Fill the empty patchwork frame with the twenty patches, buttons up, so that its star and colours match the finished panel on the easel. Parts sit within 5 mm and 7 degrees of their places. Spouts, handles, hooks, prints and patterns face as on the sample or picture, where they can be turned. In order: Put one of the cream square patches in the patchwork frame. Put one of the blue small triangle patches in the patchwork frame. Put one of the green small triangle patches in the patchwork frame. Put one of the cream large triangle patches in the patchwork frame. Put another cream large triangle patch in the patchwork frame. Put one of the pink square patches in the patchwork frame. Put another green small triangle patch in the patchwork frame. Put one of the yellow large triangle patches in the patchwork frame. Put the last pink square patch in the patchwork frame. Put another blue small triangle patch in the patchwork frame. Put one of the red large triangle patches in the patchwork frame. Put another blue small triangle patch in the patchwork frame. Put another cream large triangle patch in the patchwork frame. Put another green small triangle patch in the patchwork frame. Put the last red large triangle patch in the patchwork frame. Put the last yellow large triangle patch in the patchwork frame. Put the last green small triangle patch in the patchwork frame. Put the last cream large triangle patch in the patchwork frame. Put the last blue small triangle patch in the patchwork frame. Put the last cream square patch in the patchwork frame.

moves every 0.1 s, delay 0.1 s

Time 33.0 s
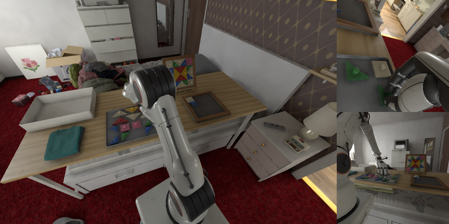C546 R483671387504600499591496459005t521553677i534579679m509580678r486557587l470557579e490549322

hold
R501496500r499502498
R501490500i500497499r500501499
R502480501500499500500t501506498r500501500l501500500
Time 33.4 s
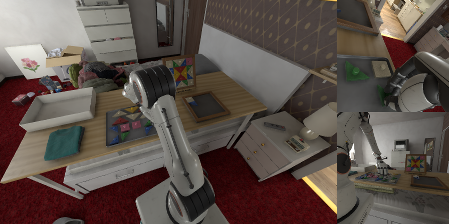C546 R483670387504600499591496459005t521553677i534579679m509580678r486559585l469557577e490548322

R504473502500498500500m499497499l501500501
R509474507500495500500
R515477513500492500500
R522485519500488500500
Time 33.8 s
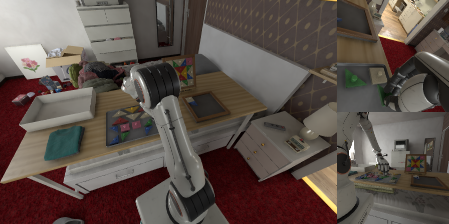C546 R486659389504600499593496464004t522554677i534578679m509580678r486559585l470557577e494545318

R528492524500485500500
R531498526500483499500
R532499528501482499500
R532500528501482500500
